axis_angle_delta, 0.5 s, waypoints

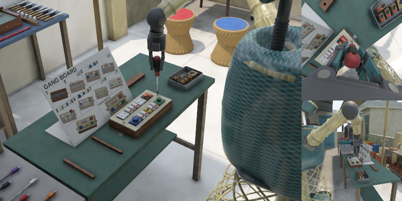R 590 -186 1022, 0 0 -100, -92 -40 0, 30. Base. Camera -111 1146 1905, 39 -71 -59, -88 -47 -2

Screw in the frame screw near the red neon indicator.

position: 0.0 0.5 0.0; rotation: 0.00 0.00 1.00 59.8; gripper: 0.0
base: 0.0 0.0 0.0
